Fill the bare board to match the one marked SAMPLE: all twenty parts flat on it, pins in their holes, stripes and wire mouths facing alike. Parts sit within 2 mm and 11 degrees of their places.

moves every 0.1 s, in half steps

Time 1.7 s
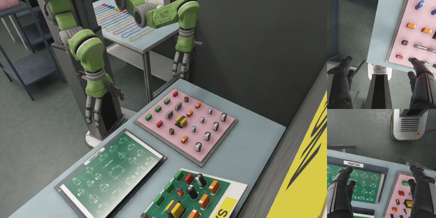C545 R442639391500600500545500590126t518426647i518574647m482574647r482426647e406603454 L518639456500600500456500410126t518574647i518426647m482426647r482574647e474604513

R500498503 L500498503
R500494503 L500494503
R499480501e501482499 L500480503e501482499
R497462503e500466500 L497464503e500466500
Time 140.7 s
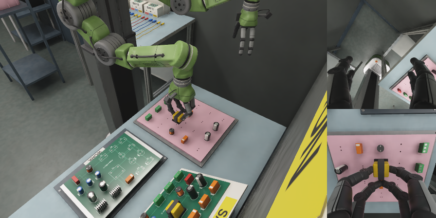C545 R510651396501600500422501563028t519478645i518521646m482505645r482496645e445603436 L581621471500600500495500400126t518574647i518426647m482426647r482574647e518586505

R430474437
R420490430
R420496430
R420498430
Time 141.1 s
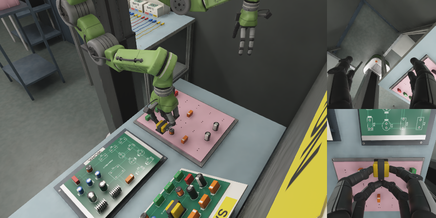C545 R494649381501600500422501563028t519478645i518521646m482505645r482496645e439602434 L581621470500600500495500400126t518574647i518426647m482426647r482574647e518586505

R423498430
R422500428
R422500431
R420498430
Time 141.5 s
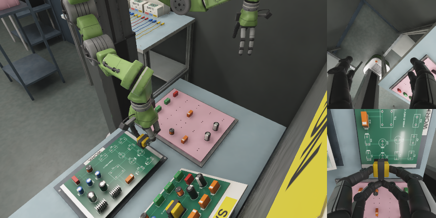C545 R477650365501600501422500563028t519478645i518521646m482505645r482496645e437601430 L581621470500600500495500400126t518574647i518426647m482426647r482574647e518586505

R420498430499502501500
R423500430
R426508433
R437520444
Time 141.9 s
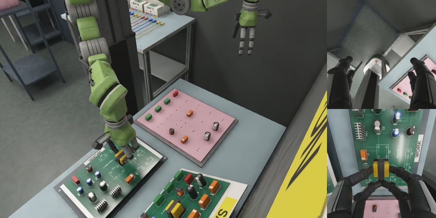C545 R461651350501600501423500563028t519478645i518521646m482505645r482496645e435600423 L581621470500600500495500400126t518574647i518426647m482426647r482574647e518586505

R455532460
R475534479
R492530494
R500516503
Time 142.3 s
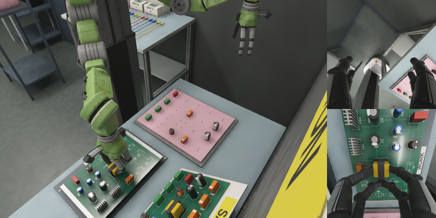C545 R456658346500600501423500563028t519478645i518521646m482505645r482496645e434601419 L581621470500600500495500400126t518574647i518426647m482426647r482574647e518586505

R501504504
hold
hold
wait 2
R500498503
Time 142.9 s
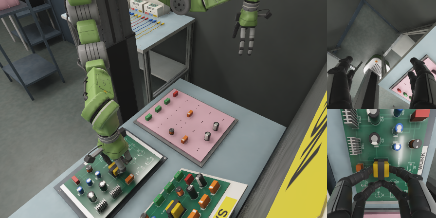C545 R456659346500600500423500563028t519478645i518521646m482505645r482496645e434602420 L581621470500600500495500400126t518574647i518426647m482426647r482574647e518586505

hold
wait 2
R498498504
R498500504500498500500
R498502504
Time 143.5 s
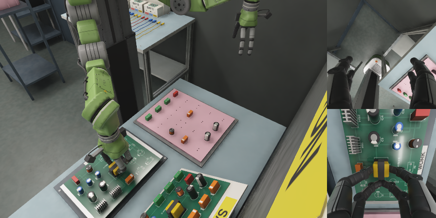C545 R456659346500600500422500563028t519478645i518521646m482505645r482496645e434602420 L581621470500600500495500400126t518574647i518426647m482426647r482574647e518586505

R499506501
R499508501
R499506501
R499504501
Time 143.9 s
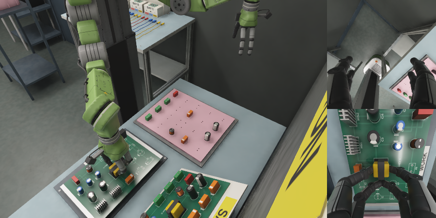C545 R456661346500600500422500563028t519478645i518521646m482505645r482496645e434602420 L581621470500600500495500400126t518574647i518426647m482426647r482574647e518586505

hold
hold
R500500503t499525489i501462481m500467477r500533477
Rt500509497i500486496m500487494r500513494
Rt500499500i500500501m500500501r500500501
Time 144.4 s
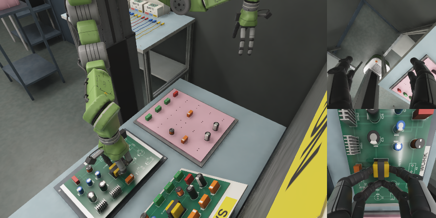C545 R456661346500600500422500563030t519476645i518522646m482506646r482494646e434602420 L581621470500600500495500400126t518574647i518426647m482426647r482574647e518586505

Ri500501500m500501500r500499500
Rt500499500i500501500m500501499r500499499
Rt500499500i500502500m500501499r500499499
Rt500494500i500505500m500507500r500493500
Rt500490501i500509500m500516501r500485501
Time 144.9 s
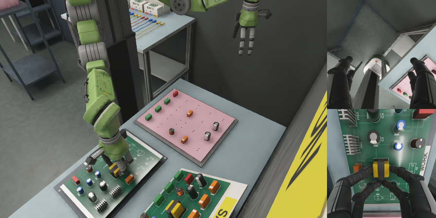C545 R456661346500600500422500563036t519474646i518525647m482508645r482492645e434602420 L581621470500600500495500400126t518574647i518426647m482426647r482574647e518586505

Ri500507500m500519501r500481501
Rt500497501i500502500m500516501r500484501
R500496503t500502500i500498500
R501482504t500504500
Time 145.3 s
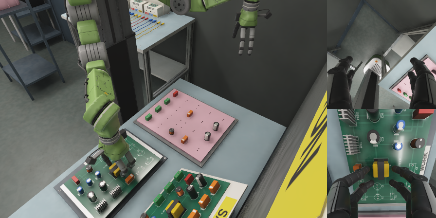C545 R456661346500600500422500563048t519467647i518531647m482527647r482473647e434602420 L581621470500600500495500400126t518574647i518426647m482426647r482574647e518586505

R505468509t500504500
R525462526t500503500
R547466547
R562478563
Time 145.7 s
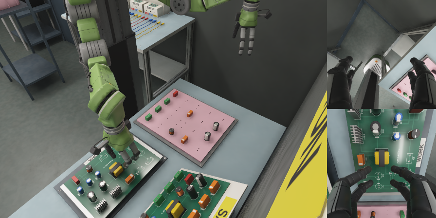C545 R462654352500600500422500563043t519471646i518529647m482528647r482472647e434601424 L581621470500600500495500400126t518574647i518426647m482426647r482574647e518586505

R570490569
R573496572
R573500572
R573500572
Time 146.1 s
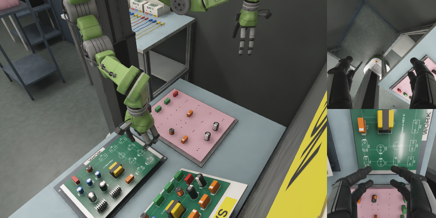C545 R477653367500600499422500563042t519471646i518529647m482528647r482472647e436603431 L581621471500600500495500400126t518574647i518426647m482426647r482574647e518586505

R573500572
R571500573
R570500572
R571498570
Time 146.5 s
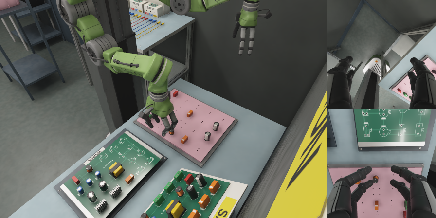C545 R493653382500600499422500563042t519471646i518529647m482528647r482472647e438604435 L581621470500600500495500400126t518574647i518426647m482426647r482574647e518586505

R573498572
R573498572
R571498570
R571500570
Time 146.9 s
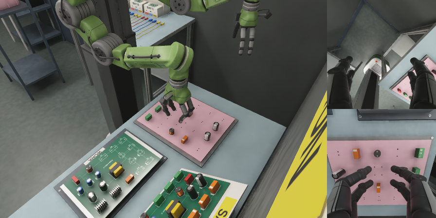C545 R509653398499600499422500563042t519471646i518529647m482528647r482472647e444604436 L581621470500600500495500400126t518574647i518426647m482426647r482574647e518586505

R569500567
R558500558
R547502547
R530508529
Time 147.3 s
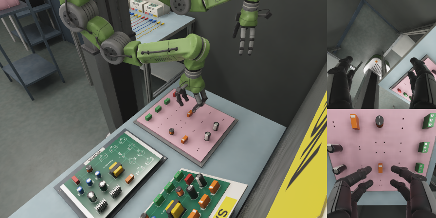C545 R523654411499600500422500563042t519471646i518529647m482528647r482472647e451603437 L581621471500600500495500400126t518574647i518426647m482426647r482574647e518586505

R512514513
R503510506
hold
hold
